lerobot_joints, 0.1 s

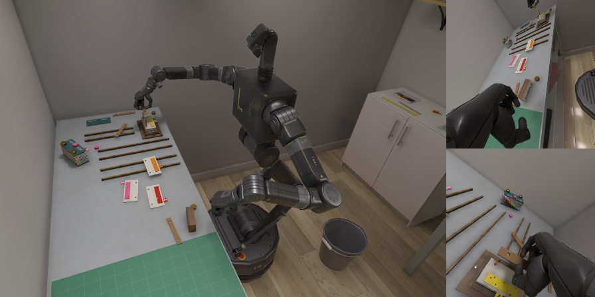R joints 16 71 -10 98 69 -62 13, 463 -464 962, 0 7 -100, 100 0 0, 6, tips 18 31 107, 19 61 108, 6 43 68, -10 41 61, -21 40 55. L joints -13 59 27 117 88 -82 -35, 328 380 966, -1 0 -100, -64 77 1, 13, tips 17 -27 106, 17 -67 108, 6 -43 74, -10 -40 66, -21 -39 60. Torso joints 336. Base. Camera 653 1018 1811, -34 -72 -61, -92 39 6
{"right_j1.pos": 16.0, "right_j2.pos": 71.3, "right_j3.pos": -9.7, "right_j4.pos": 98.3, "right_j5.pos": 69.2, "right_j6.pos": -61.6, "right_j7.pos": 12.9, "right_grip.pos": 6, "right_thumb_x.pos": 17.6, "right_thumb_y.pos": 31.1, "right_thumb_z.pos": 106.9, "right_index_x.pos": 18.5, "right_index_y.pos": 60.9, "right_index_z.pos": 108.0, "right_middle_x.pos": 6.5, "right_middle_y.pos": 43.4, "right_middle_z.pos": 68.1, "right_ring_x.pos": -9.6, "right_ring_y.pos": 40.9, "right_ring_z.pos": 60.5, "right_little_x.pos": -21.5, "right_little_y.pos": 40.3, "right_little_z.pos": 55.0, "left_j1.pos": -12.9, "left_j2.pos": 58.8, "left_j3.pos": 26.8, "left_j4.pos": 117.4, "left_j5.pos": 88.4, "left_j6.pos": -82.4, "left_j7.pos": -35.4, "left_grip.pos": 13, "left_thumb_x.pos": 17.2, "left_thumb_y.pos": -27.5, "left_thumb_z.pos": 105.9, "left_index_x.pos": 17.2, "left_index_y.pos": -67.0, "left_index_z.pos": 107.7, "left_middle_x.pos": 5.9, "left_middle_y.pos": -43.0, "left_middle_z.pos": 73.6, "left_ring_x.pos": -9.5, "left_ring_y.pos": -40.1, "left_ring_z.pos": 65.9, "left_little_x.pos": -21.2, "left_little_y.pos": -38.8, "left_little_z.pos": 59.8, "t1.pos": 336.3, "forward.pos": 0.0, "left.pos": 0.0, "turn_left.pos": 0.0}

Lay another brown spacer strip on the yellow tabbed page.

{"right_j1.pos": 14.0, "right_j2.pos": 70.0, "right_j3.pos": -10.4, "right_j4.pos": 97.9, "right_j5.pos": 67.0, "right_j6.pos": -59.1, "right_j7.pos": 13.6, "right_grip.pos": 0, "right_thumb_x.pos": 17.7, "right_thumb_y.pos": 34.0, "right_thumb_z.pos": 105.7, "right_index_x.pos": 18.5, "right_index_y.pos": 58.7, "right_index_z.pos": 107.1, "right_middle_x.pos": 6.4, "right_middle_y.pos": 43.5, "right_middle_z.pos": 68.9, "right_ring_x.pos": -9.6, "right_ring_y.pos": 40.9, "right_ring_z.pos": 60.2, "right_little_x.pos": -21.2, "right_little_y.pos": 40.3, "right_little_z.pos": 55.0, "left_j1.pos": -12.9, "left_j2.pos": 58.8, "left_j3.pos": 26.8, "left_j4.pos": 117.4, "left_j5.pos": 88.4, "left_j6.pos": -82.4, "left_j7.pos": -35.4, "left_grip.pos": 14, "left_thumb_x.pos": 16.7, "left_thumb_y.pos": -26.8, "left_thumb_z.pos": 106.4, "left_index_x.pos": 17.1, "left_index_y.pos": -66.8, "left_index_z.pos": 107.6, "left_middle_x.pos": 5.9, "left_middle_y.pos": -43.1, "left_middle_z.pos": 73.3, "left_ring_x.pos": -9.6, "left_ring_y.pos": -40.5, "left_ring_z.pos": 65.7, "left_little_x.pos": -21.2, "left_little_y.pos": -39.0, "left_little_z.pos": 59.2, "t1.pos": 336.3, "forward.pos": 0.0, "left.pos": 0.0, "turn_left.pos": 0.0}
